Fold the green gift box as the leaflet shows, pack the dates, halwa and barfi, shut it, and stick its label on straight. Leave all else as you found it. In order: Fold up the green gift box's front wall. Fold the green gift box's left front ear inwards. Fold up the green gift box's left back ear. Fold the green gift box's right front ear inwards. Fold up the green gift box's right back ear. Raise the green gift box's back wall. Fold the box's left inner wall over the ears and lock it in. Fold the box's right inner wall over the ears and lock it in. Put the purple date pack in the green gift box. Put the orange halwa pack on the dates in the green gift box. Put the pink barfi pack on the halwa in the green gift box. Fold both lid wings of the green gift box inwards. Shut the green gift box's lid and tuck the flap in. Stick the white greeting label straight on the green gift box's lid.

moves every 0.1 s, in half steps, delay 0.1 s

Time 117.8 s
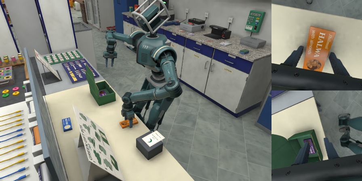C532 R436674621484599493589517542040e433628699 L482725495500600500543500410072e548641475

L500500500500500500496
L500500500500500500497
hold
L500500500500500500497
hold
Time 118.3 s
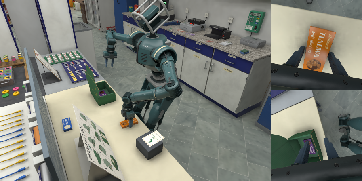C532 R436674621484599493589517542040e433628699 L482725495500600500543500410063e548641475

L500500500500500500497
hold
L500500500500500500497
hold
L500500500500500500497
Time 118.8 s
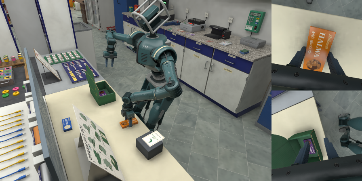C532 R436674621484599493589517542040e433628699 L482725495500600500543500410057e548641475

hold
L500500500500500500497
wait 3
L500466500
L500434500
L500420500
